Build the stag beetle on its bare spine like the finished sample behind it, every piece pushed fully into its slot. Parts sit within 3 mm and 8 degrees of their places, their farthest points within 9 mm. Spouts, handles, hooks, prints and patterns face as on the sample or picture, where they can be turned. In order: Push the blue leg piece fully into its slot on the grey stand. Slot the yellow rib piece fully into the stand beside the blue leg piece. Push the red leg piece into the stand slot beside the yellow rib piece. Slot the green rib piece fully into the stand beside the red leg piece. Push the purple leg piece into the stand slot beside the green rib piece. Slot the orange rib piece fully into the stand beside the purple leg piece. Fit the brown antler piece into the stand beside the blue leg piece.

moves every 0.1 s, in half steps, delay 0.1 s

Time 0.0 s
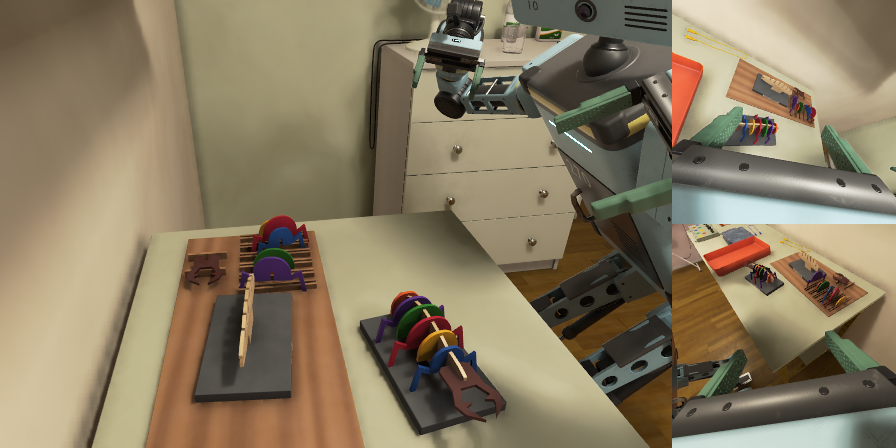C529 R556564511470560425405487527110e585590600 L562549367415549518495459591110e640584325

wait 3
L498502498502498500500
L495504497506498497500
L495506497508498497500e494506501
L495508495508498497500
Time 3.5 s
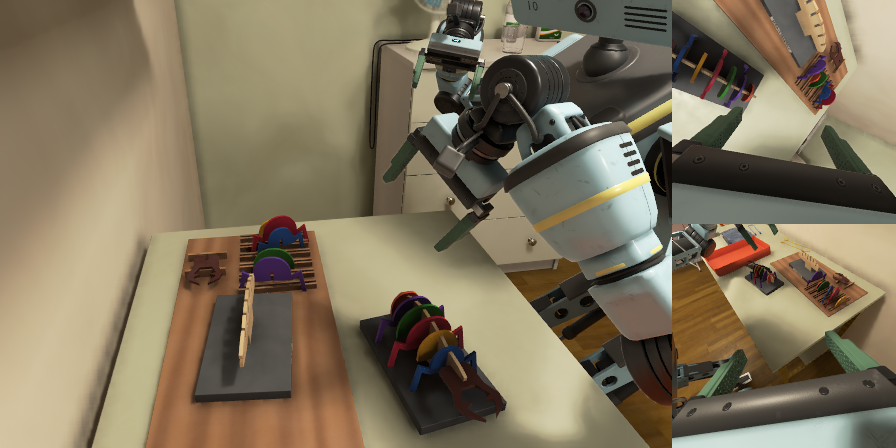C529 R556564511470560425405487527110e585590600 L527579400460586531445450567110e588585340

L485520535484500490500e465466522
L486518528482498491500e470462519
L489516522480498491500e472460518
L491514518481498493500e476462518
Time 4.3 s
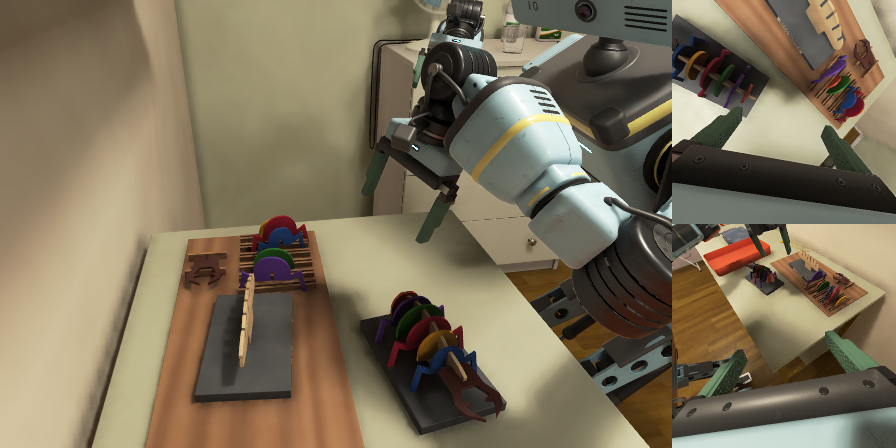C529 R556564511470560425405487527110e585590600 L521586410470595504439478576110e576569349

L492508499482494499500e490464514
L493504495484494498500e490470514
L493502493484494498500e492470513
L493500493484494500500e494472511
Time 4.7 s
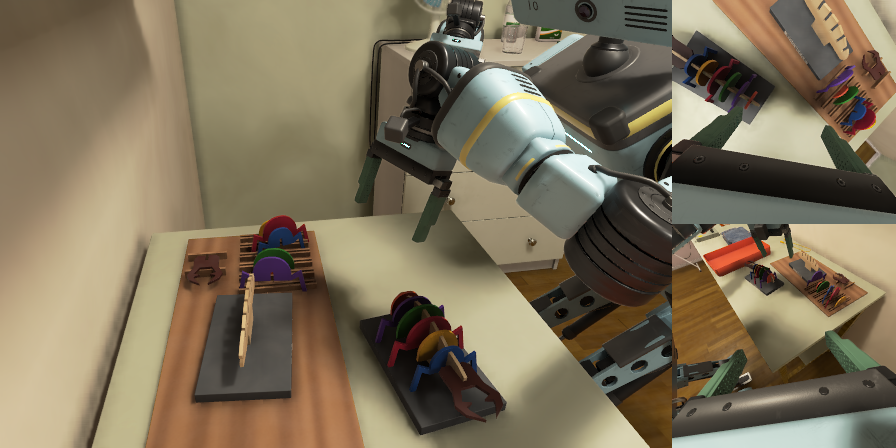C529 R556564511471560425405487527110e586590600 L520588409472595489435489575110e573561352

L493498493486494502500e495472509
L495504491488494500500e497478509
L495498491490496500500e497480509
L497498492492498499500e497484509
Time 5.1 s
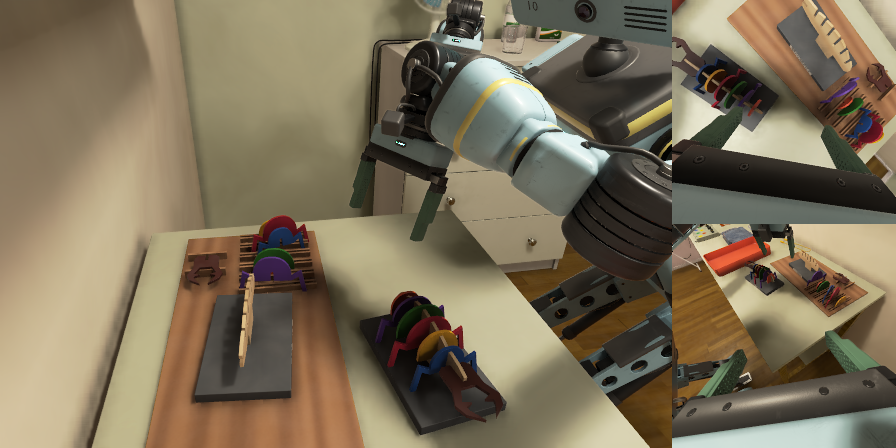C529 R556564511470560425405487527110e585590600 L518588408472594478432497573110e572555355

L497498494494498501500e499490504
L499500496494498501500e499492504
L499500496496498501500
hold
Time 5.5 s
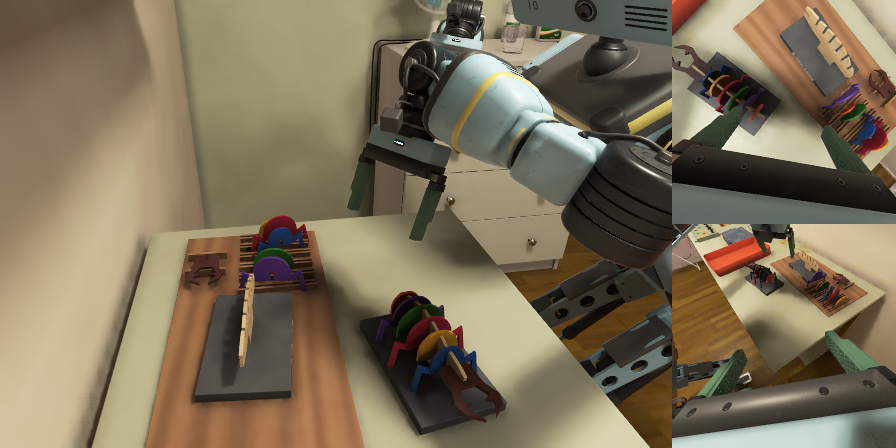C529 R556564511470560425405487527110e586590600 L518588407472592473431500572110e572553356

hold
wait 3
B501501498
B503501497
B504501496
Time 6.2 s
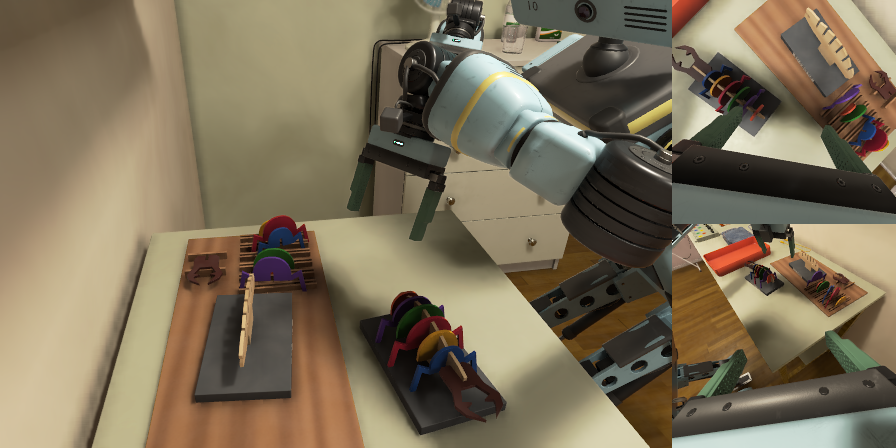C529 R556564511470560425405487527110e585590600 L518587407472592473431500572110e571553356

B504501495
B505502493
B506503492
B506503491
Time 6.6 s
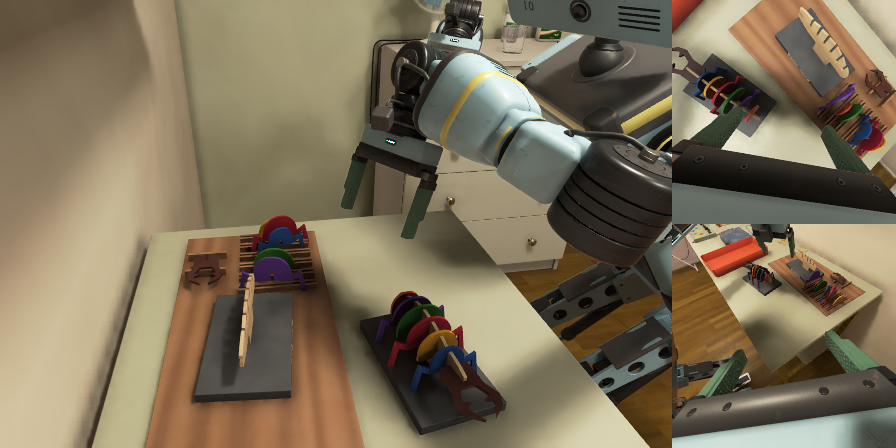C529 R555564512469560426405487529110e586590600 L515587408472592473432500573110e568553356

B507503491
B508503490
B508503489
B509503489
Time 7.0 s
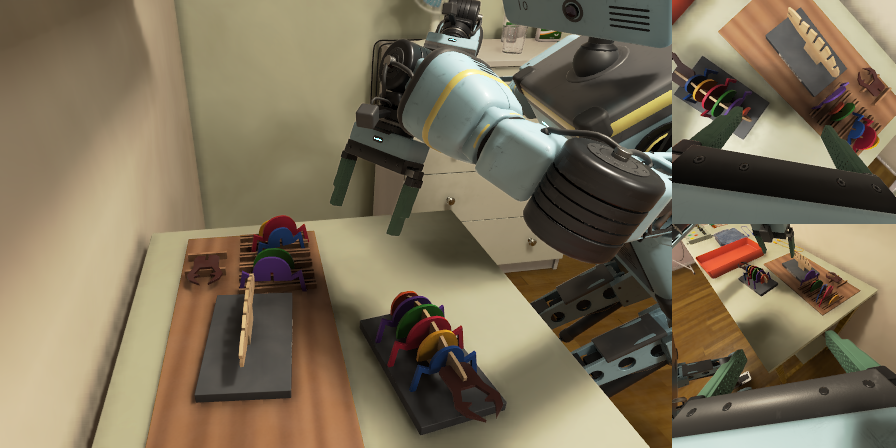C529 R553564513467560427406487531110e586590601 L510587411471592474434500575110e561553357

B509503488
B509504488
B510504487
B510504487
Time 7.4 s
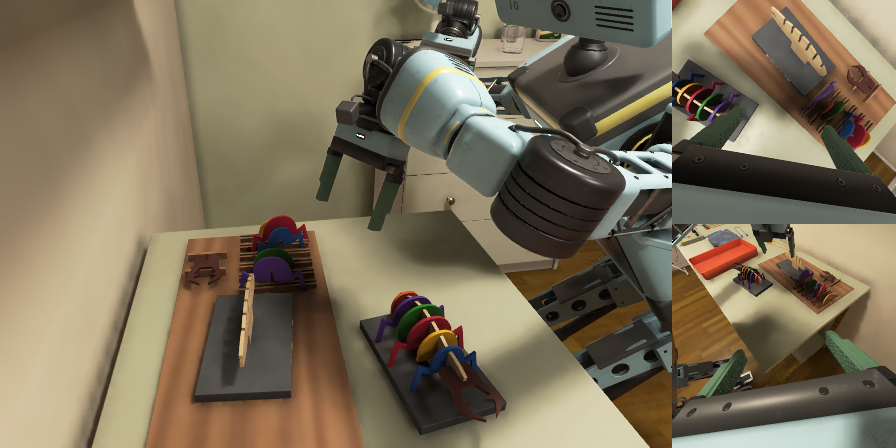C529 R551564515464560428407487535110e587590601 L504588414470592475437500577110e554553359

B510504487
B510504487
B510503487
B510503487
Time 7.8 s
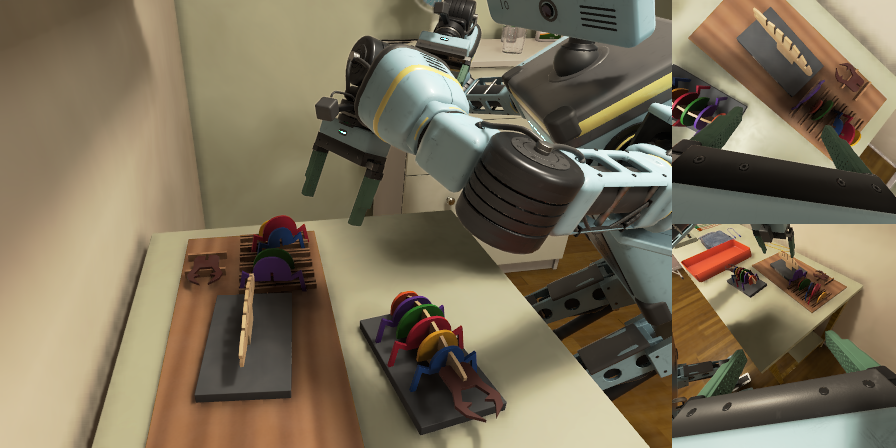C529 R548564518462560430409487538110e588590602 L498587418469592476440500580110e545553362

B509504488
B509504488
B509503489
B508503490
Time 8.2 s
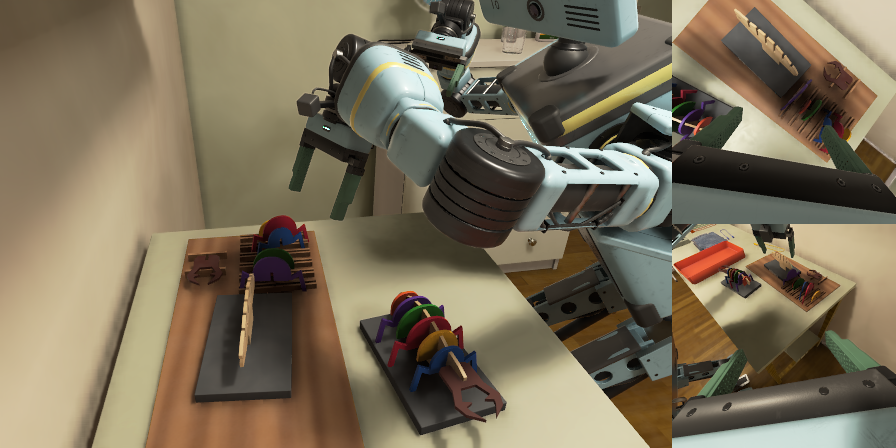C529 R546564520459560431410487542110e589590603 L492587423468592478443500582110e537553364

B507503490
B507503491
B507502492
B506502493
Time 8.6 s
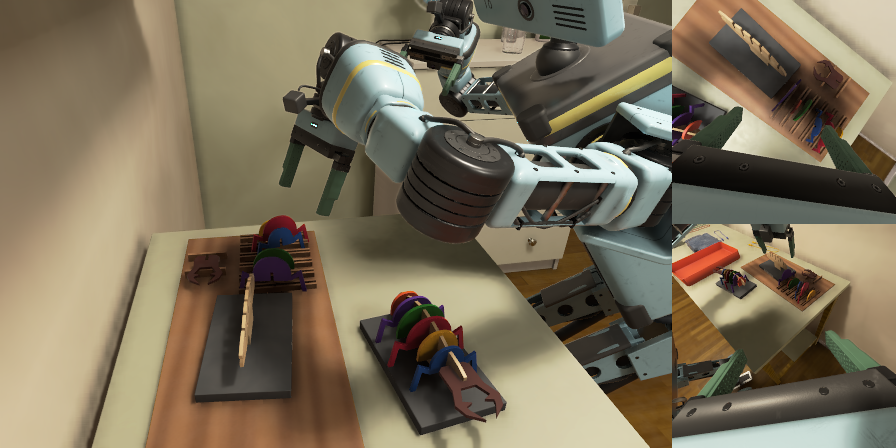C529 R544564522457560432411487545110e590590603 L487587426468592479445500584110e530553366

B504502494
B503502495
B503501496
B502501497
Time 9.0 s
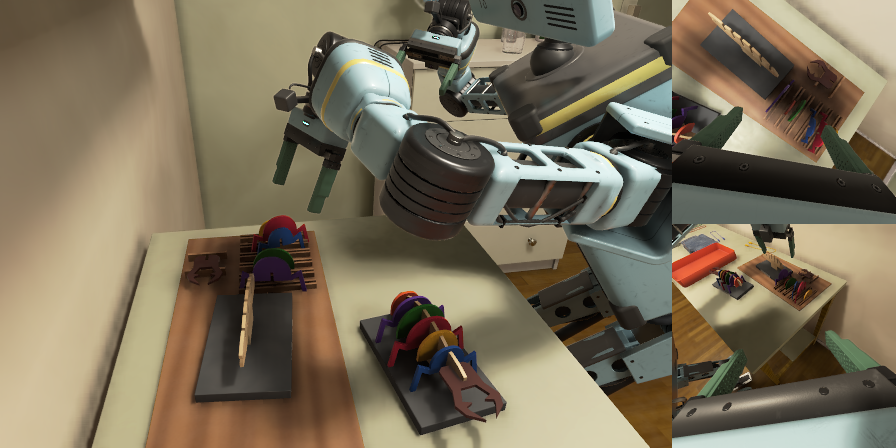C529 R543564523456560433412487546110e590590604 L484587428467592479447500585110e526553368

hold
hold
hold
hold
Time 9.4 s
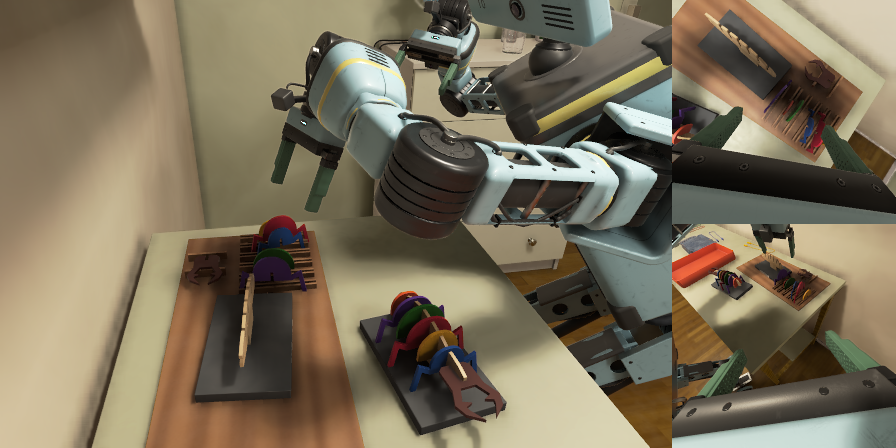C529 R543564523455560433413487547110e590590604 L483587429467592479447500585110e525553368

hold
hold
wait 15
L494502511500502498460e498488510
L486504528502502498460e493480523
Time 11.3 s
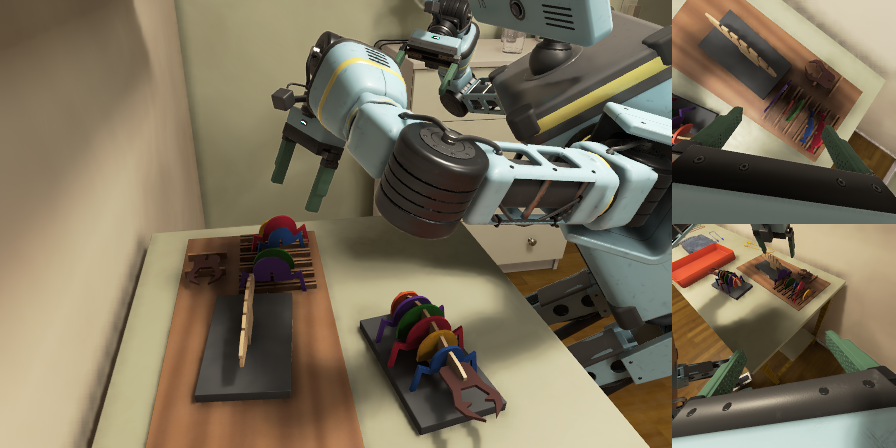C529 R543564523455560433413487547110e591590604 L483587429467592479447500585110e525553368

L474510553503504495460e483486545
L462518570503506493460
L464538568503508493460
L472554555503506495460
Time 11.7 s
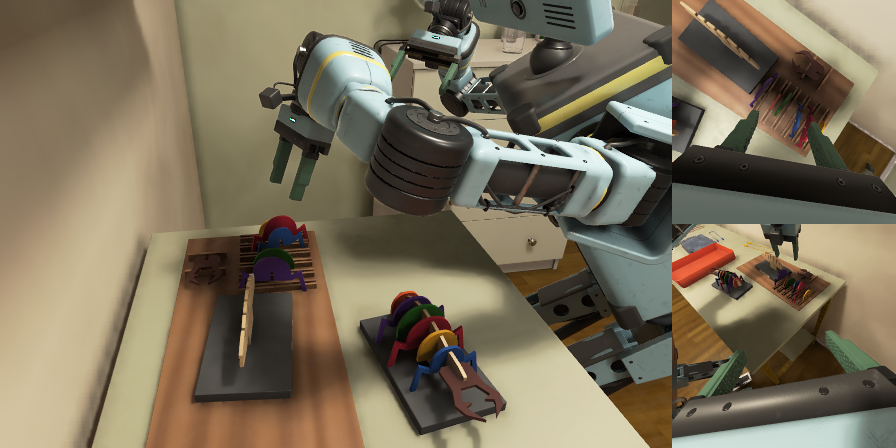C529 R543564523455560433413487547110e591590604 L478590439470594482450501586061e522550378

L482552529502504500470
L494536511
L500518502
hold
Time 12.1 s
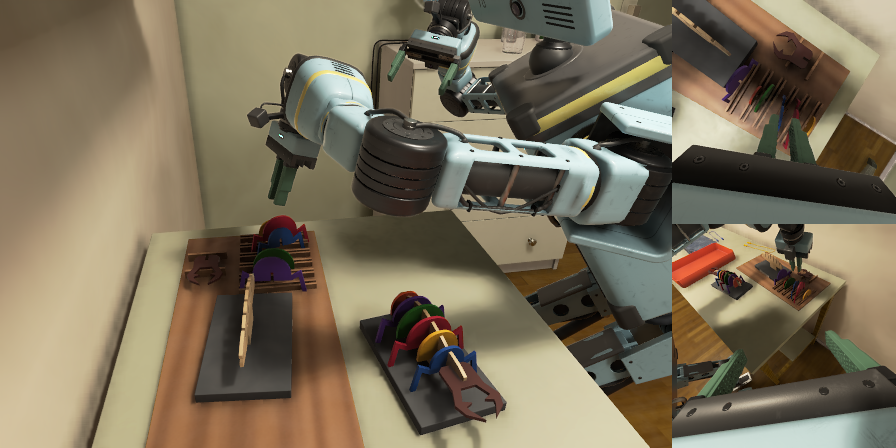C529 R543564523455560433413487547110e591590604 L474600447471594484453501588016e519555384

hold
hold
L500508500
L500518500
L502532500500498498500
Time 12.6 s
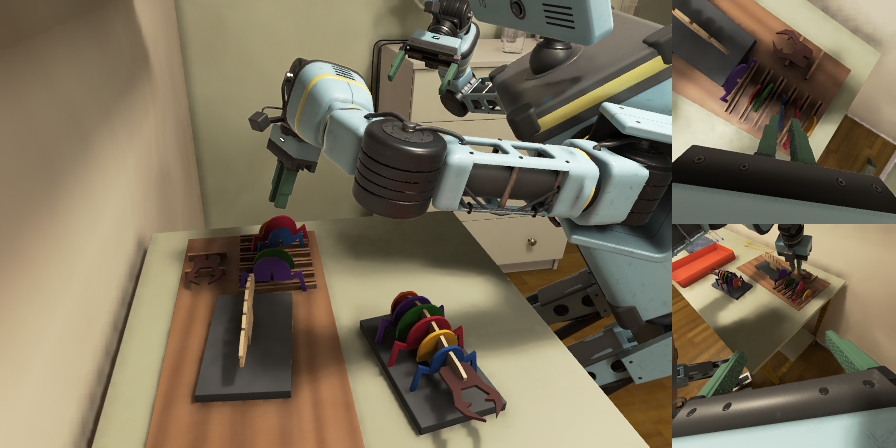C529 R543564523455560433413487547110e591590604 L474601447471594484453500588016e519556384

L502544498
L500550500e498520498
L500546500e498514500
L500534500
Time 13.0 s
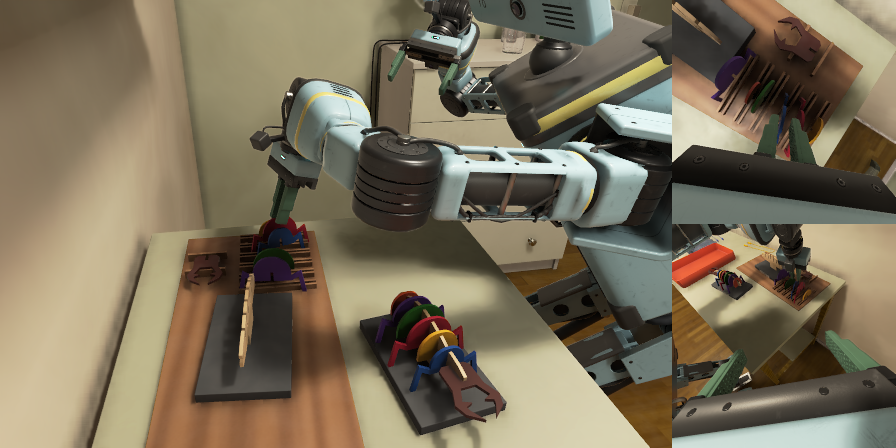C529 R543564523455560433413487547110e591590604 L475610447472595484452501588016e518560384

L500522500
L500512500
hold
hold
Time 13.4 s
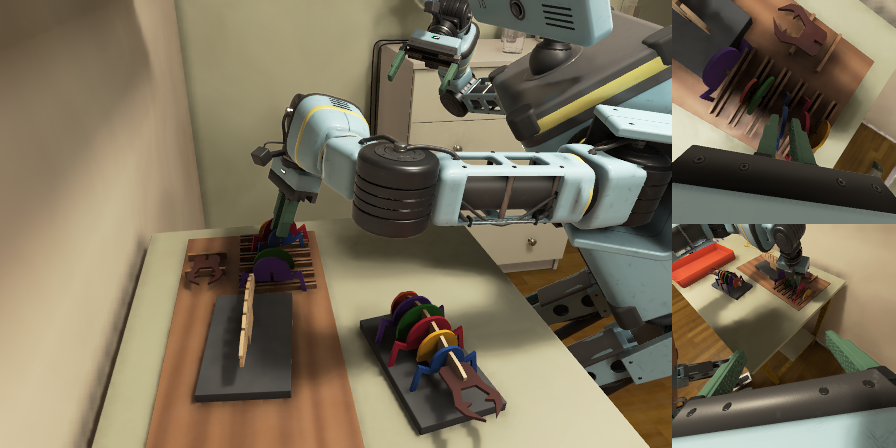C529 R543564523455560433413487547110e591590604 L475615447472595484452501588016e518562384

L500500500500500500484
hold
hold
hold
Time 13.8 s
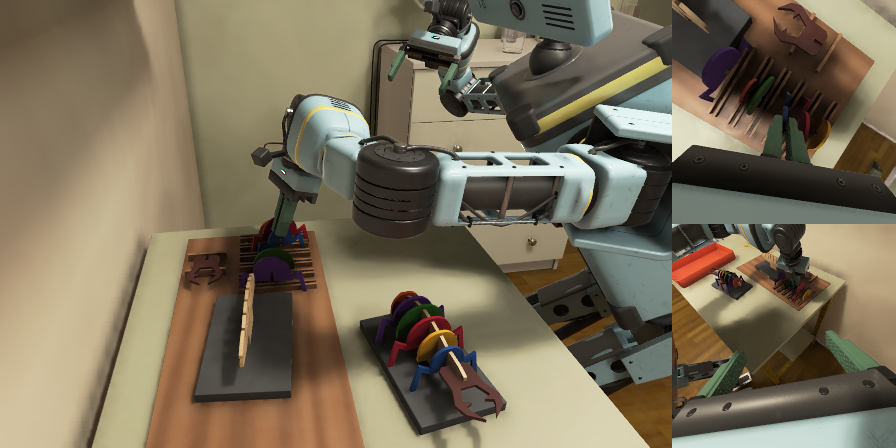C529 R543564523455560433413487547110e591590604 L475616447472595484452501588005e518562383

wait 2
L500490500
L500474498
L499450494500502500500
L499436482500504500500
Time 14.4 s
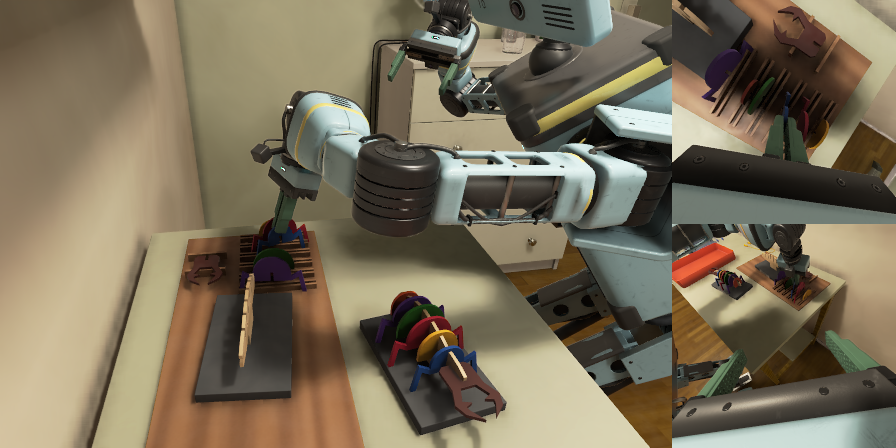C529 R543564523455560433413487547110e591590604 L475613447472595484452501588004e518561383

L499442454500508500500
L497456426500514500500
L496474408500518500500e536490416
L496484404500518500500e542494417
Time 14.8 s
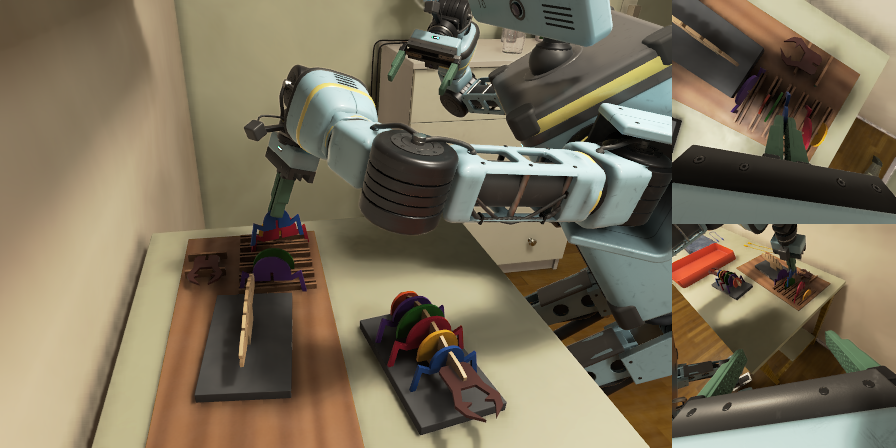C529 R543564523455560433413487547110e591590604 L474600435470594486460501591004e524556370

L496488404500518498500
L496486404500518500500
L495488402500518500500
L495488402500518500500
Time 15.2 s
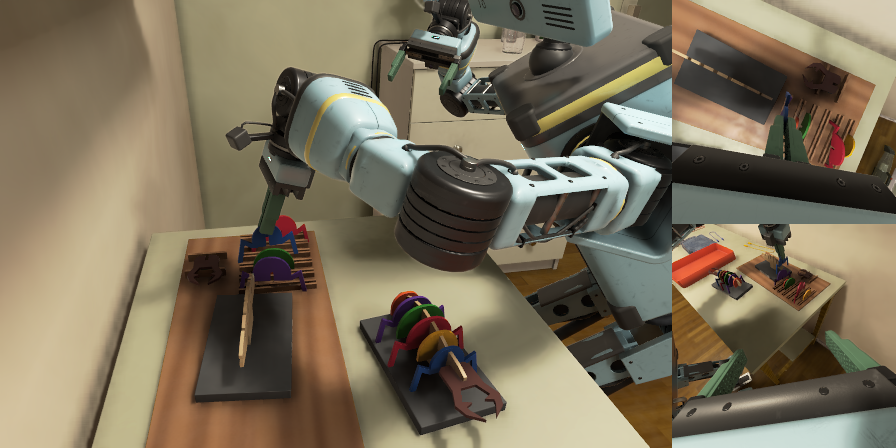C529 R543564523455560433413487547110e591590604 L473598416469595490471501596004e531557357

L496488404500518500500
L496488404500518500500e555502447
L495490402498518500500
L494494404498516500500
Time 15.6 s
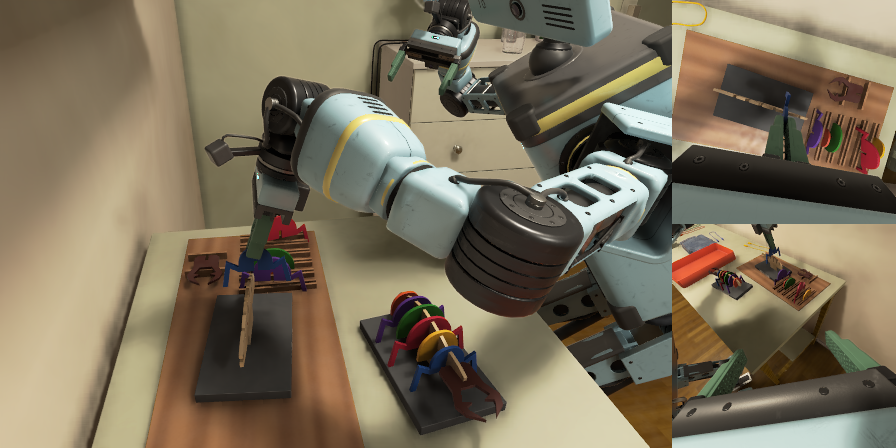C529 R543564523455560433413487547110e591590604 L471595395468595495485500599004e542559344

L495512416500510500500
L498528432
L498532458500502500500
L498524484
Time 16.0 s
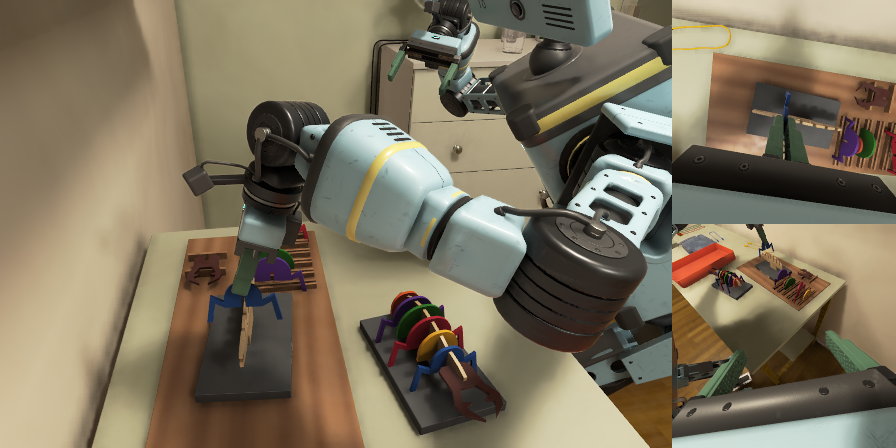C529 R543564523455560433413487547110e591590604 L470597377468595497493501600004e551562336

L500514498
hold
L500500500
hold
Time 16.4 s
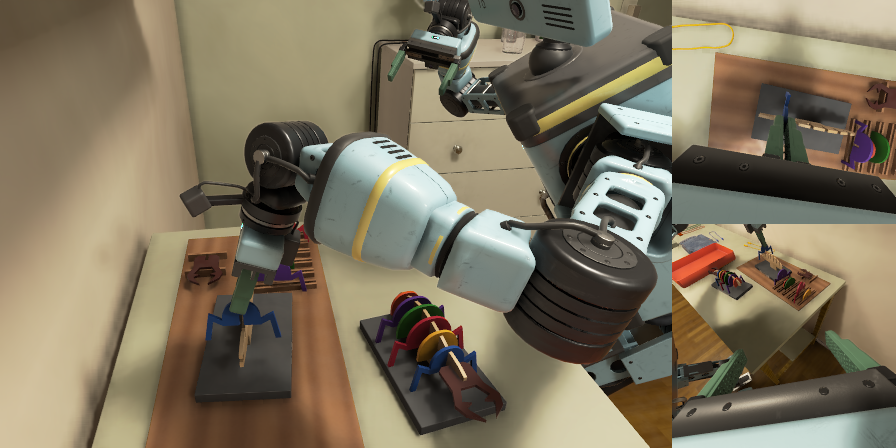C529 R543564523455560433413487547110e591590604 L470601374468595497493501600004e552563335

L500502500
L500514502
L502528502502500498500
L502528502
L500522500
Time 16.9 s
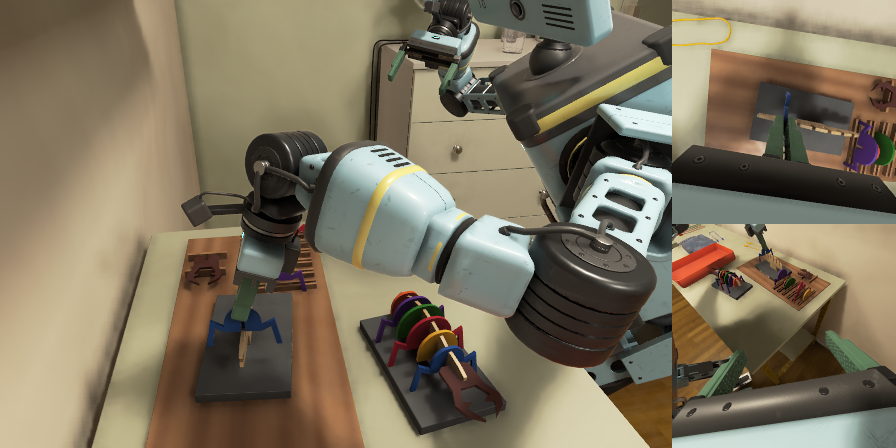C529 R543564523455560433413487547110e591590604 L470604375468595498493500600004e552564335

hold
hold
hold
L500528498
L500534498499498496500
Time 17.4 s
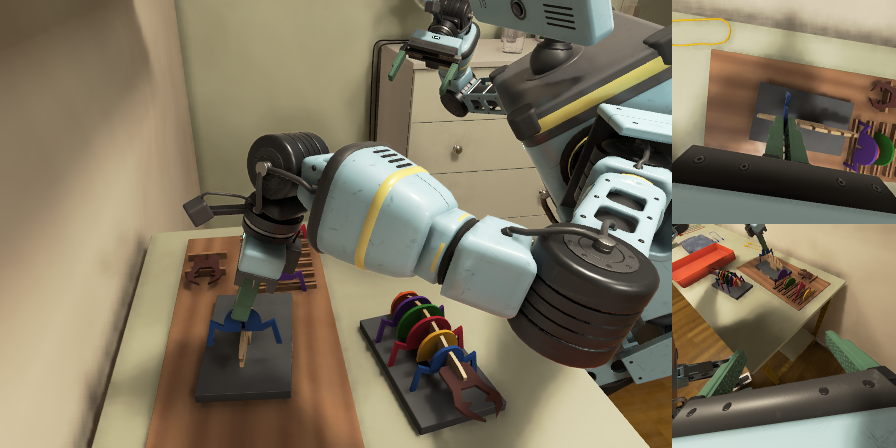C529 R543564523455560433413487547110e591590604 L470604375467595498493500600004e552564335

L500536498
hold
hold
L497538496499502494500
